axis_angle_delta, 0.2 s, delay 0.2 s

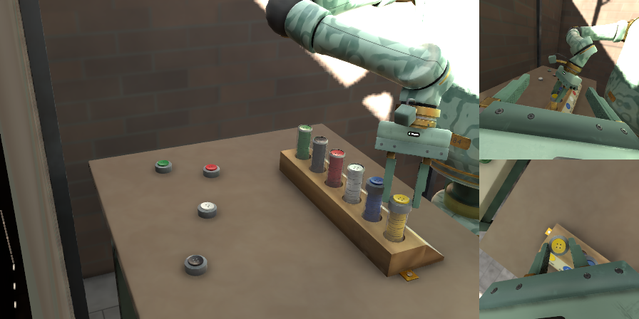R 396 52 124, 33 21 -92, 54 -84 0, 37. L 379 201 270, 14 -99 -7, -99 -13 -10, 110. Base. Camera 1056 435 562, -56 -69 -46, -78 62 2

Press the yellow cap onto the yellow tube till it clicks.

right position: 0.0 -0.1 -0.1; rotation: -0.38 0.83 0.40 1.2; gripper: 5.2
left position: 0.1 0.0 0.0
base: 0.0 0.0 0.0
